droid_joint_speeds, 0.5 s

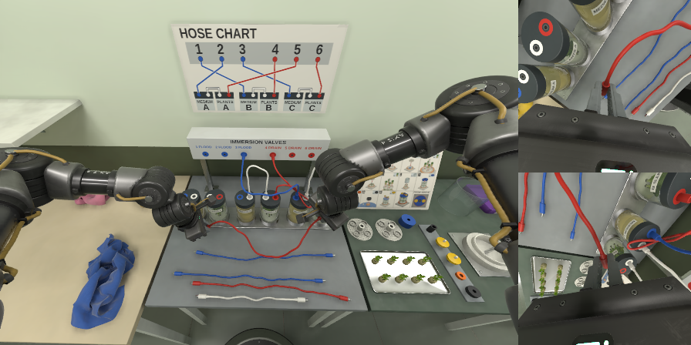R joints 101 20 -123 123 -70 -25 67, 480 -207 230, 33 -12 -94, 79 58 21, 12. L joints 82 37 -109 118 -56 -31 95, 476 188 168, 29 -17 -94, -90 -38 -20, 12. Torso joints 885. Base. Head 0 45. Camera 132 1 784, 71 0 -70, 0 -100 0

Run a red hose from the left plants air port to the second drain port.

[0.25, 0.27, 0.26, 0.14, 0.15, 0.12, -0.74, 1.00, -0.28, 0.46, 0.21, 0.23, 0.72, -0.21, -0.36, 1.00, -0.001, 0.000, 0.000, 0.000, 0.00, 0.00]
